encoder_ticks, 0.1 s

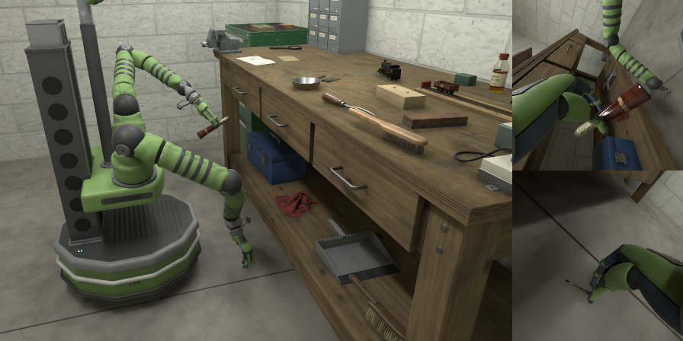R joints 25 106 23 82 53 -74 -15, 501 -165 30, -2 8 -100, 27 -96 -9, 13, tips 15 28 146, 23 55 144, 6 56 143. L joints 91 41 87 143 -17 8 -100, 473 211 611, 58 -18 -80, -5 97 -25, 23, tips 15 -24 147, 23 -61 144, 5 -62 144. Torso joints 98. Camera 90 -1688 1230, 27 87 -41, 95 -30 -1
2336,3253,2309,2975,2652,1207,1878,13,15,28,146,23,55,144,6,56,143,3086,2515,3034,3681,1859,2138,906,23,15,-24,147,23,-61,144,5,-62,144,98

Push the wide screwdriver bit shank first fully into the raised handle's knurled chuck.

2336,3272,2309,2954,2645,1203,1909,12,15,27,146,23,55,144,6,55,143,3087,2515,3035,3681,1859,2138,906,8,17,-47,146,21,-45,137,5,-52,140,98
